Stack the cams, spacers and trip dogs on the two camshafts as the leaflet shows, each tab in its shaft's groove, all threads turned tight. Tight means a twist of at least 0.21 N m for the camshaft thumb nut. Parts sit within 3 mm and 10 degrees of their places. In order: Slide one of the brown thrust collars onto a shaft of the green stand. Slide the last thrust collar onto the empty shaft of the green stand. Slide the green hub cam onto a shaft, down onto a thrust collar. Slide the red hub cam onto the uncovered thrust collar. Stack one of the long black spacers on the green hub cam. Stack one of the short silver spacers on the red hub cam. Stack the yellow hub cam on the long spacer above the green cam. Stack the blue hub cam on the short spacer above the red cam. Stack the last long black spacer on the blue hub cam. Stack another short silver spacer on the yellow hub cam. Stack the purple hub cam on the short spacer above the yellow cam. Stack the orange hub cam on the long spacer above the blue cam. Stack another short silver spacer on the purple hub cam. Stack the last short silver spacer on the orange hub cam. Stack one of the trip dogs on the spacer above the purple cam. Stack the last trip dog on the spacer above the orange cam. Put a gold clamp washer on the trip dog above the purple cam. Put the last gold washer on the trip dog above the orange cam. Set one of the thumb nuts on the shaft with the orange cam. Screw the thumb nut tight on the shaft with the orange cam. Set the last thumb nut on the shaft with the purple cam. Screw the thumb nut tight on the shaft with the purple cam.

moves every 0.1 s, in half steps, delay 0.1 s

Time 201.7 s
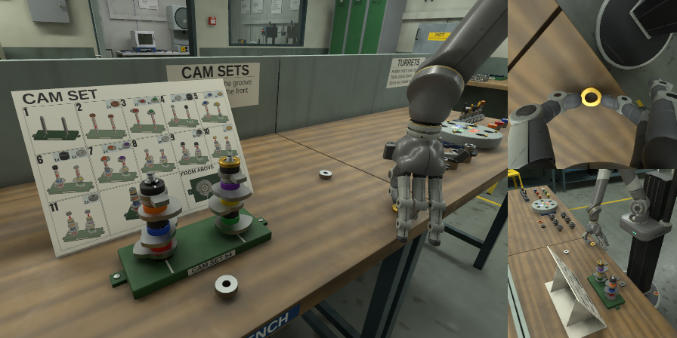C526 R586585386500600499487499401030t500471658i530601674m500524660r470600675e626431356

R449448482i500495502
R424444476i500495502r500498500
R408442469r500498501
R398442465e476490474
R396444464e477494484
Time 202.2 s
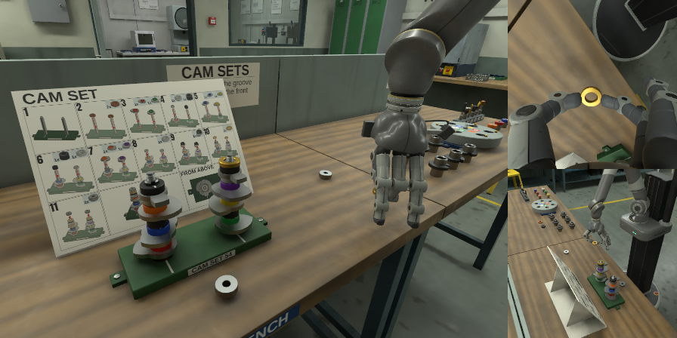C526 R565570378500600499487499401029t500471658i530595676m500524660r470596676e619426345

R396444466e472496489
R394444466e470500496
R394444464e470504503
R394444464e468506511
R394444466e463508517
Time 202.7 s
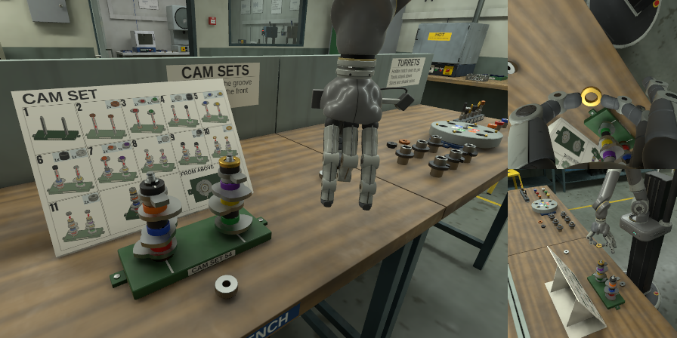C526 R536554368500600499487499401029t500471658i530595676m500524660r470595676e611426344

R396446466
R396448464
R394448464
R392454465
R389462463
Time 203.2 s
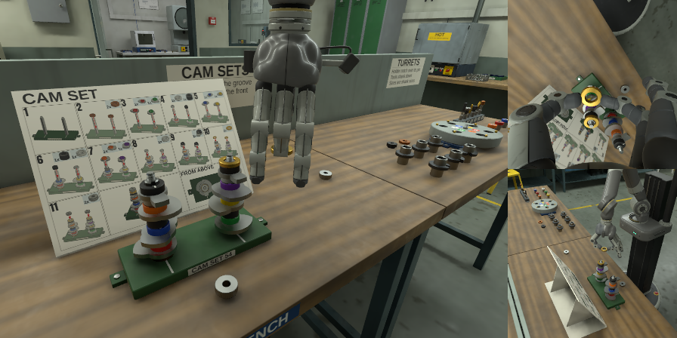C526 R506539358500600499486499401029t500471658i530595676m500524660r470595676e596431350

R392472465
R401482466
R419490472
R433496478
R438500479
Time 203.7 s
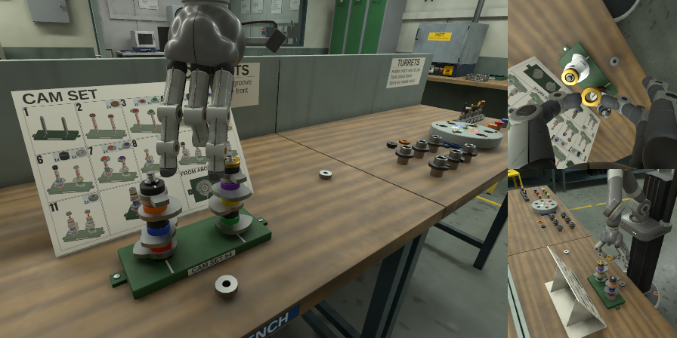C526 R481535349501600499486499401029t500471658i530595676m500524660r470595676e576440353

R433504478
R428510475
R430518474
R449526483
R473526493
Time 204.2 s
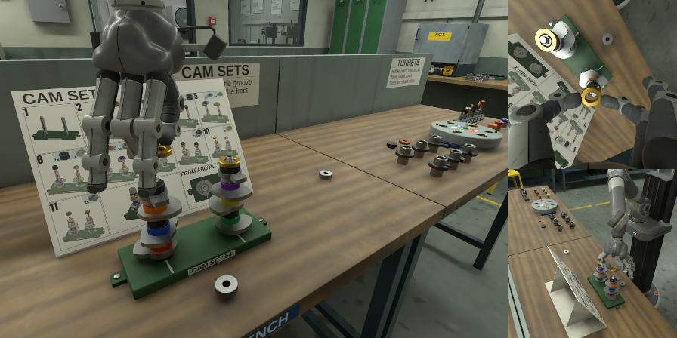C526 R463539343501600499487499401029t500471658i530595676m500524660r470595676e560451351

R491516498
hold
hold
hold
R501504502
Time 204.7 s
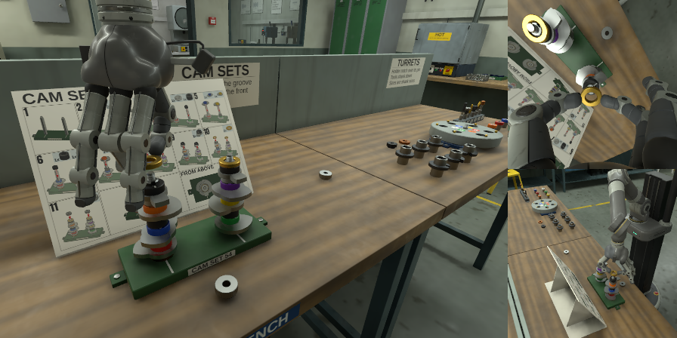C526 R462541343500600499487499401029t500471658i530595676m500524660r470595676e559452352

R500510500501500498500
R500516500
R499518498e494512508
R502516501
R501516502
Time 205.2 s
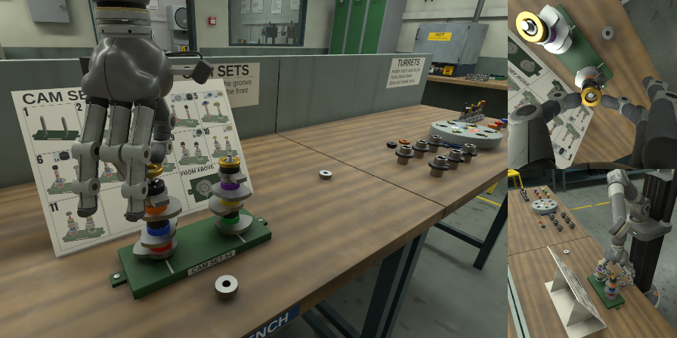C526 R462545343501600499486500401029t500471658i530595676m500524660r470595676e557454353

R500516500
R500514500
R501508502
R500504500
hold
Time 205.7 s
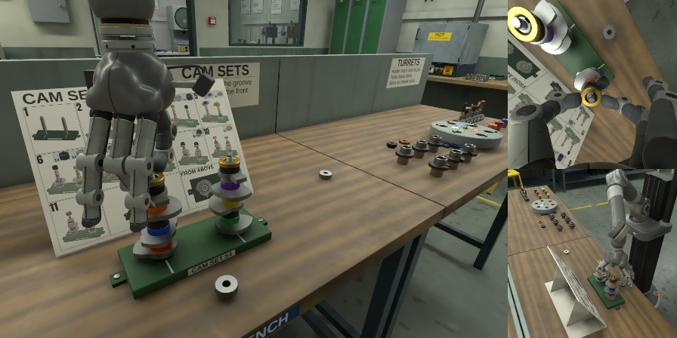C526 R462548343501600499487500401029t500471658i530595676m500524660r470595676e557455353

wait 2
R502500499t500504498m500494498
R500502500t500501500m500499500
R500500500t500498500m500501500
R501498502t500497500m500503500
Rt500495500m500505500
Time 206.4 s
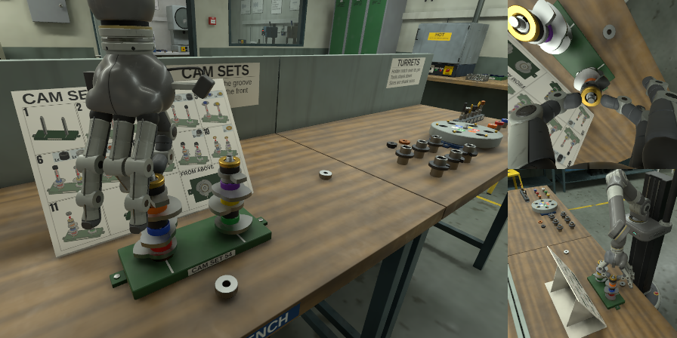C526 R462549343501600499487500401030t500470658i530595676m500524660r470595676e557455353

R502494499t500492501i500512494m500510500r500512494
R511482495t500494500i500520489r500517491
R521472488i500520488r500520487
R538478481500504500500t500499499i500516489r500515490
R553490474500510500500i500511491r500513490
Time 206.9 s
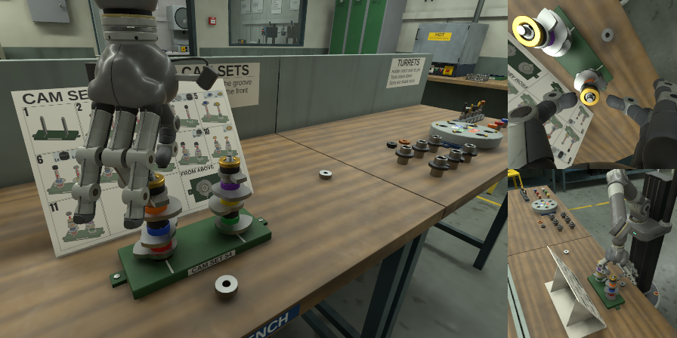C526 R465545341501600499486500401048t500463658i530615665m500534660r470613666e561450352

R567506466500516500500i500507494
R574520462498520501500r500504496
R567530466498520499500i500505496r500502498
R553538474499518498500
R541560478500522500500i500503497
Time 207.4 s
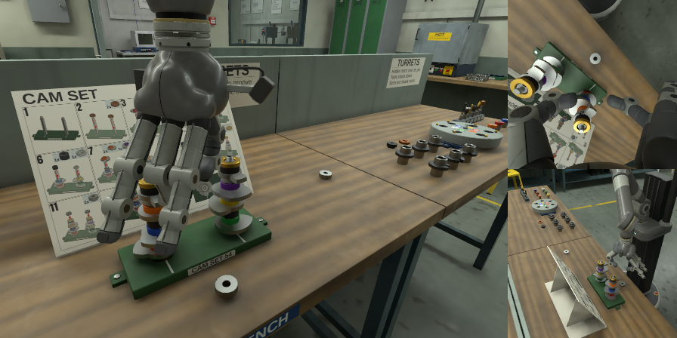C526 R484550332500600499468499405048t500463658i530624658m500534660r470624657e572441350

R538582481498526501500e495506510
R528600488498526501500e478522517
R517608493499524502500e465532514
R507590494501516502500
R501560498500506500500
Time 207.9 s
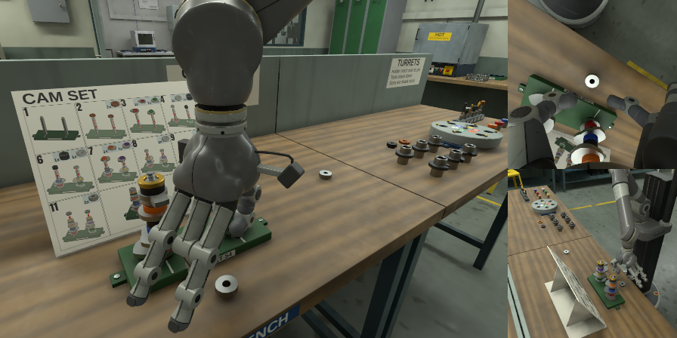C526 R491574328500600499449499414048t500463658i530625657m500534660r470624657e566446352

R502530499500502500500
R501510502
hold
R500498500
hold
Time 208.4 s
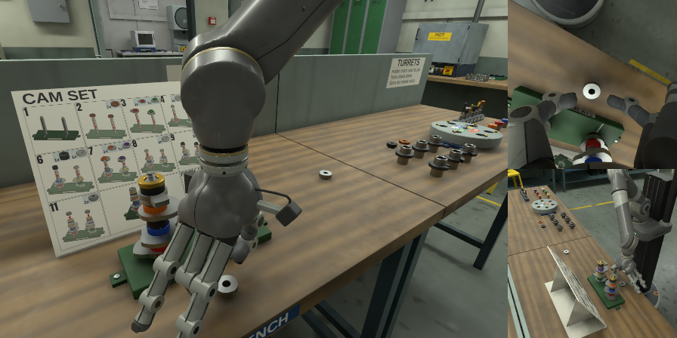C526 R491580328500600499447499415048t500463658i530625657m500534660r470624657e564448353

hold
R500514500
R500530500
R500536500
R500532500
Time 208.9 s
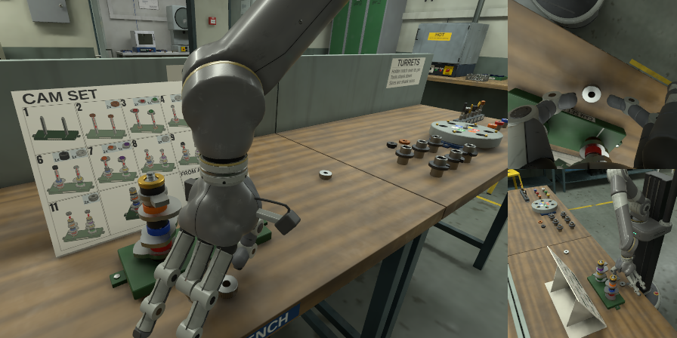C526 R491585328500600499447499415048t500463658i530625657m500534660r470624657e561451353

R500522500
R500512500
hold
hold
hold
Rt500505500m500495500
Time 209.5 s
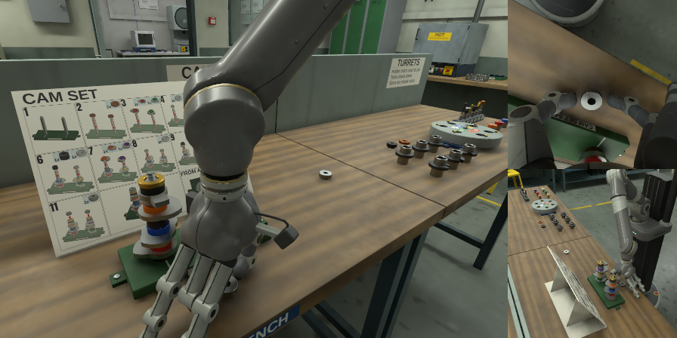C526 R491589328499600499447499415048t500463658i530625657m500534660r470624657e559452353

hold
Rt500504500m500495500
Rt500506500m500495500
Rm500495500
Rt500504500m500495500
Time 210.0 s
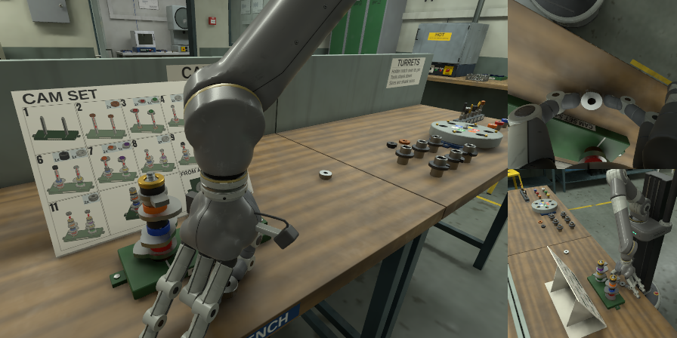C526 R491589328499600499447499415034t500470658i530625657m500527660r470624657e560452353

Rt500499500m500499500
Rt500501499i500498502m500495498r500498502
Rt500504498i500493506m500491496r500493506
Rt500506497i500493506m500489495
Ri500492506r500492506
R500500500t500508497i500492506m500489495r500492506
